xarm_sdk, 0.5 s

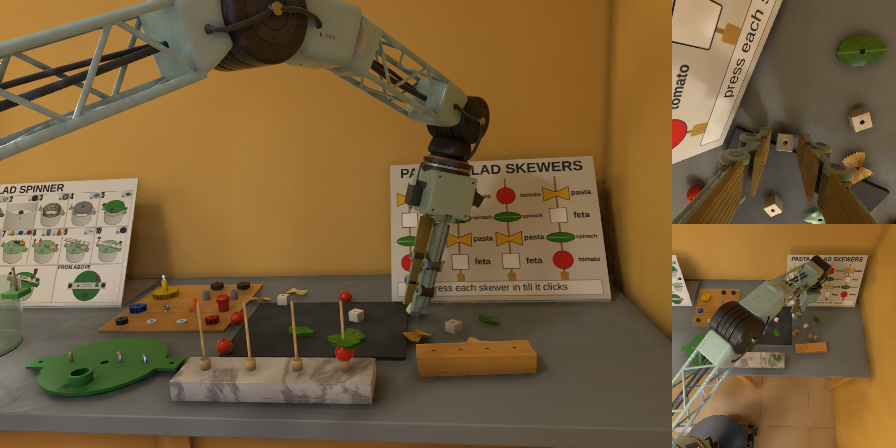R 949 360 39, -26 5 -96, -26 -97 2, 35. Base. Camera 405 -496 404, 40 89 -21, 90 -42 -6
arm.set_servo_cartesian([948.6, 360.3, 39.2, 178.7, 15.4, -15.3])
arm.set_gripper_position(170)
base.move(0.0, 0.0, 0.0)

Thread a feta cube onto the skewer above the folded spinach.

arm.set_servo_cartesian([947.6, 359.4, 33.8, 178.7, 15.3, -15.4])
arm.set_gripper_position(1)
base.move(0.0, 0.1, 0.0)
